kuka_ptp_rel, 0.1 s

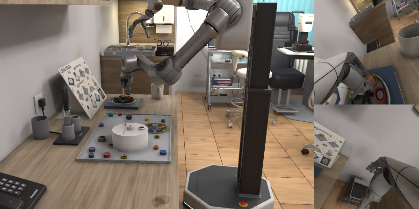R joints 71 77 -60 106 -113 69 -125, 634 -297 379, 0 0 -100, 100 -8 0, 104, tips 9 -10 133, 25 112 135, 7 113 135, -11 113 131. L joints 38 21 -51 88 46 -57 -4, 635 -7 71, -1 -2 -100, -50 86 -1, 11, tips 16 -32 134, 16 -69 135, 7 -48 68, -11 -47 60. Torso joints 808. Base. Camera 118 1794 574, 18 -94 -30, -98 -19 1

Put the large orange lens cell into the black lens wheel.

L: PTP_REL {A1 0.25, A2 -0.38, A3 -0.31, A4 -0.87, A5 0.02, A6 -0.19, A7 -0.06}
L: GRIP(0.0)
